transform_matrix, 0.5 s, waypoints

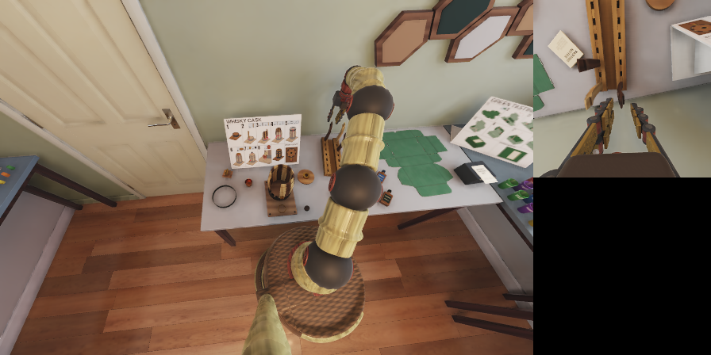R 727 -421 208, 12 -4 -99, 34 94 0, 34. Base. Camera 45 168 946, 48 -13 -87, -26 -97 0
matrix: -0.934 0.335 0.121 0.727 0.333 0.942 -0.042 -0.421 -0.128 0.001 -0.992 0.208; gripper: 0.034
base: 0.000 0.000 0.000

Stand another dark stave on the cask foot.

matrix: -0.935 0.335 0.112 0.724 0.333 0.942 -0.039 -0.422 -0.119 0.001 -0.993 0.185; gripper: 0.000
